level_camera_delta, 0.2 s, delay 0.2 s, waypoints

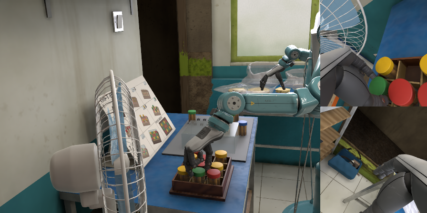R 622 431 1740, 5 100 -3, -91 6 41, 96, tips 15 -12 123, 21 106 124, 4 106 125. L 86 446 836, -1 100 0, 90 1 43, 23, tips 15 -20 124, 15 -71 126, 6 -45 62. Base. Camera 1300, -2 28 96, 100 6 0

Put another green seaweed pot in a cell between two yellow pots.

R500500500500500501500 L500482507500501499510t500507500i500491500m500502506 B500500500
